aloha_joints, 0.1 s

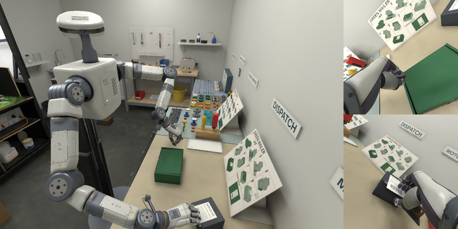R joints 11 37 -18 66 -53 28 85, 607 -338 83, 50 28 -82, 72 39 57, 31, tips 15 24 124, 21 70 125, 4 70 125, -12 71 122, -27 73 109. L joints 82 26 -125 114 26 -71 117, 470 79 143, 0 0 -100, -100 -4 0, 0, tips 15 -40 124, 21 -51 126, 4 -50 125, -12 -51 122, -28 -90 109. Torso joints 883. Base. Camera 592 -765 812, -15 87 -47, 98 17 1
[1.439, 0.451, -2.185, 1.985, 0.458, -1.237, 2.035, 0.00, 0.015, -0.040, 0.124, 0.021, -0.051, 0.126, 0.004, -0.050, 0.125, -0.012, -0.051, 0.122, -0.028, -0.090, 0.109, 0.196, 0.652, -0.315, 1.154, -0.921, 0.494, 1.483, 0.32, 0.015, 0.024, 0.124, 0.021, 0.070, 0.125, 0.004, 0.070, 0.125, -0.012, 0.071, 0.122, -0.027, 0.073, 0.109, 0.883, 0.000, 0.000, 0.000]

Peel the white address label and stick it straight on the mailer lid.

[1.439, 0.452, -2.185, 1.985, 0.457, -1.237, 2.036, 0.00, 0.015, -0.043, 0.124, 0.021, -0.048, 0.125, 0.004, -0.049, 0.125, -0.012, -0.052, 0.122, -0.027, -0.091, 0.109, 0.228, 0.632, -0.330, 1.120, -0.928, 0.495, 1.475, 0.32, 0.015, 0.025, 0.124, 0.021, 0.070, 0.125, 0.004, 0.070, 0.125, -0.012, 0.071, 0.122, -0.028, 0.072, 0.109, 0.883, 0.000, 0.000, 0.000]
